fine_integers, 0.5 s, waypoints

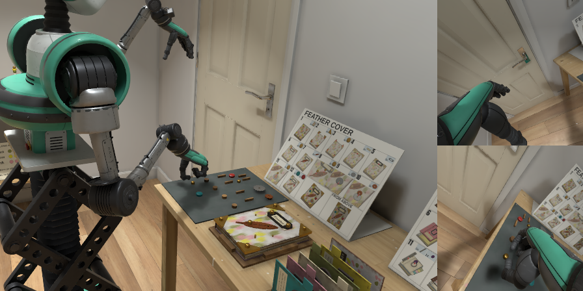R 414 -74 16, -1 1 -100, 99 -11 -1, 10, tips 17 29 107, 17 65 108, 6 43 74, -10 40 66, -21 39 60. L 537 259 383, 0 0 -100, -100 0 0, 96, tips 15 12 123, 21 -106 124, 4 -106 125, -13 -107 122, -28 -104 102. Base. Camera -260 -1100 651, 56 74 -38, 81 -58 7
41418,-7385,1614,-23308,-20799,-33,969,1715,2934,10677,1747,6487,10786,640,4320,7426,-972,4026,6626,-2133,3900,5971,53675,25927,38254,22192,-22215,-30,9600,1501,1198,12309,2112,-10566,12424,397,-10619,12530,-1256,-10691,12154,-2816,-10436,10223,0,0,0

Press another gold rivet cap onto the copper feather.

41290,-7371,846,-23254,-20760,46,989,1709,2984,10662,1764,6414,10778,635,4343,7368,-984,4070,6560,-2109,3914,5945,53692,25922,38241,22189,-22213,-28,9600,1501,1198,12309,2112,-10566,12424,397,-10619,12530,-1256,-10691,12154,-2816,-10436,10223,2,-9,4
